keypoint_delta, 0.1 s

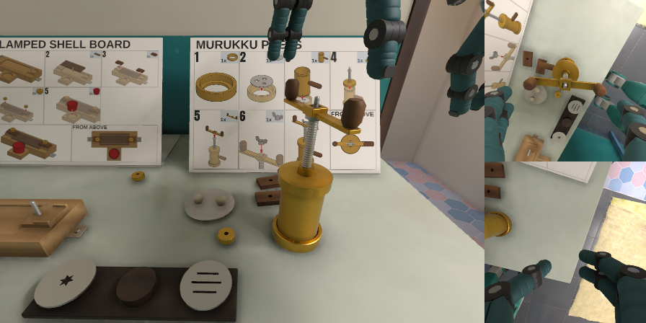R 281 67 273, 0 100 0, 95 0 31, 34, tips 0 -26 145, 12 25 147, -12 25 146. L 75 11 249, -1 100 1, 35 1 -94, 126, tips 0 75 146, 12 -74 147, -12 -74 147. Base. Head 1 29. Camera 266, 0 48 88, 100 0 0

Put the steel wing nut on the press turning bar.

R500500500504499502496499499t500500500i500500500m500500500 L470497497515499526484499473t500488500i500512500m500512500 B500500500
